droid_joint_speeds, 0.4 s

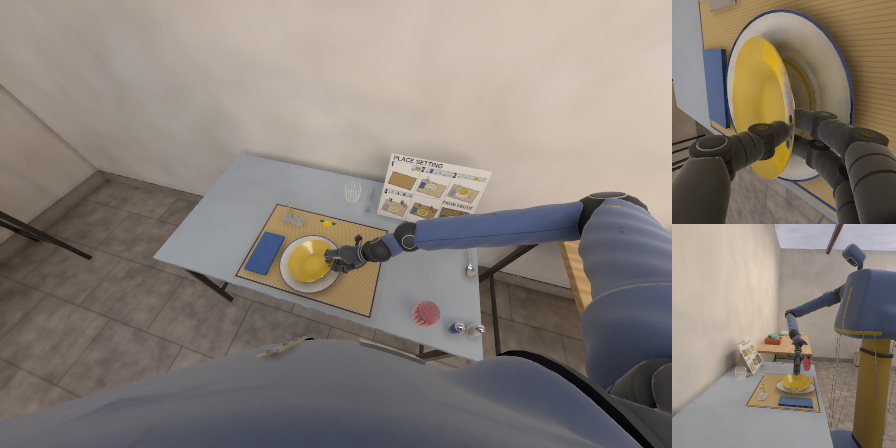R joints 64 41 -111 122 -19 -26 -117, 510 54 88, 15 63 -76, -16 -74 -65, 0, tips 0 -6 174, 15 14 177, -15 14 177. Torso joints 869. Base. Head 4 55. Camera 128 -1 913, 57 5 -82, 7 -100 0

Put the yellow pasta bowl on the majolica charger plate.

[0.07, -0.14, -0.05, -0.07, -0.23, -0.08, 0.22, 1.00, 0.000, 0.000, 0.000, 0.000, 0.000, 0.000, 0.000, 0.000, 0.000, 0.001, 0.000, 0.000, 0.000, 0.00, 0.00]
